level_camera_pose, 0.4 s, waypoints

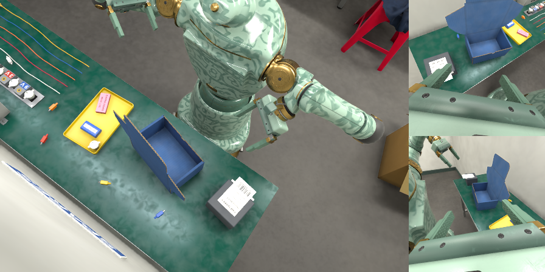R -141 777 685, 41 42 -81, -80 -26 -54, 110. L 199 827 368, -65 73 -19, -21 7 98, 110. Base. Camera 1078, 8 92 39, 100 -9 0
R465694421541542419420474446110 L550707342435573481479507598110 B500500500

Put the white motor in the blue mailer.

R465699421 L549712342
